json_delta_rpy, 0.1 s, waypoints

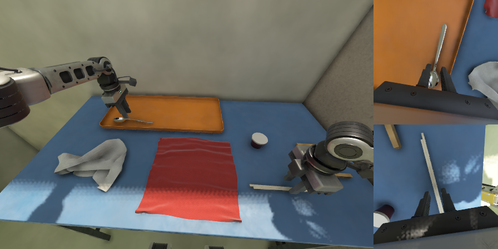R 306 -304 42, 0 0 -100, -100 2 0, 28. L 590 294 57, 0 -14 -99, -100 2 0, 24. Base. Camera 121 4 468, 70 3 -71, 4 -100 0

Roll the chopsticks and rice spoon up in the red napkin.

{"right": {"position": {"x": 0.0, "y": 0.0, "z": -3.5}}, "left": {"position": {"x": 1.1, "y": 0.2, "z": -3.0}, "rotation": {"roll": 0.1, "pitch": -0.1, "yaw": 0.1}}, "base": {"forward": -0.4, "left": 0.0, "turn_left": 0.0}}
